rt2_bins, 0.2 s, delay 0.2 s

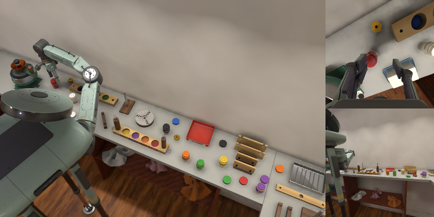R 457 544 103, -1 -1 -100, -21 -98 1, 62. Base. Camera -64 -782 1405, 46 39 -80, 63 -77 -1

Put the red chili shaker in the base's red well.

0 128 131 125 128 128 127 123 128 128 128
